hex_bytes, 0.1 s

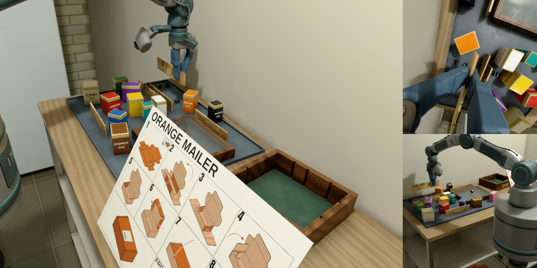R -69 434 1150, 0 100 0, -84 -1 -54, 4. Base. Camera 565, 2 51 86, 100 -4 0

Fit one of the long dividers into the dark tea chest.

933828805800800800FFF800800800
